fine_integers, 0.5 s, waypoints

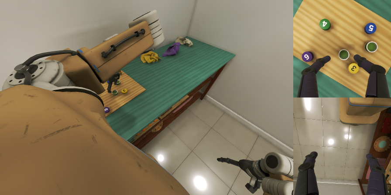R 407 -199 -23, 0 0 -100, 0 100 0, 126, tips 0 -74 146, 0 74 147. L 234 581 89, -17 24 -96, 83 56 0, 61, tips 0 39 146, 0 -39 147. Base. Head 48 51. Camera 70 58 597, 42 47 -78, 74 -67 0
40727,-19945,-2348,4,-31397,25,12610,0,-7438,14612,0,7364,14674,23409,58110,8945,-13479,-25331,-2031,6141,0,3916,14584,0,-3885,14652,0,0,0,8374,8899

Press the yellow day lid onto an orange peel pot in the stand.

40661,-19939,-2317,13,-31401,4,12610,0,-7436,14613,0,7361,14675,29977,55867,6568,-13941,-25208,-1998,6247,0,3911,14587,0,-3994,14643,-2,10,-1,8359,8897
